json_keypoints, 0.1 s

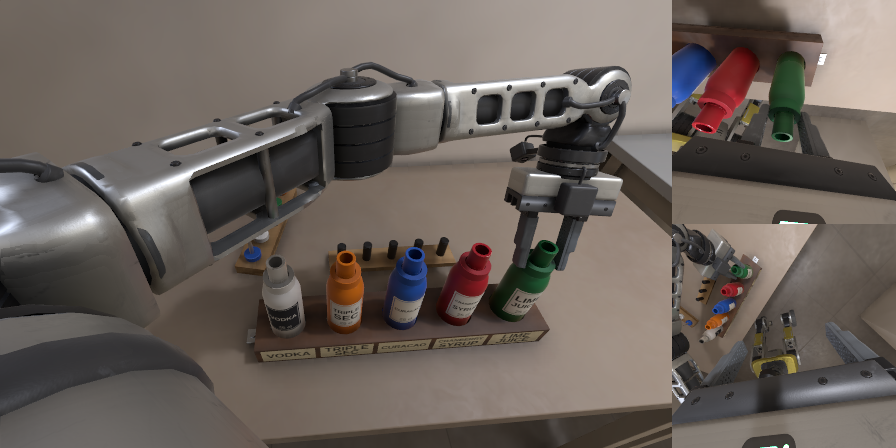R 371 -159 1302, 0 0 -100, 0 -100 0, 110. L 501 -12 948, -35 -21 -91, 51 -86 0, 41. Base. Head 36 45. Camera 105 48 1300, 57 42 -71, 59 -81 0
{"right": {"points": [370.8, -159.1, 1422.5, 370.9, -94.0, 1302.5, 370.8, -224.0, 1302.5]}, "left": {"points": [543.7, 12.9, 1057.1, 516.8, -38.1, 947.6, 485.9, 14.1, 947.7]}, "base": [0.0, 0.0, 0.000], "head": [0.630, 0.785]}

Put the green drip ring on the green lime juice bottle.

{"right": {"points": [371.1, -159.1, 1422.4, 371.1, -94.0, 1302.4, 371.1, -224.0, 1302.4]}, "left": {"points": [543.7, 13.0, 1056.3, 520.8, -44.4, 946.8, 482.2, 20.7, 946.9]}, "head": [0.627, 0.784]}
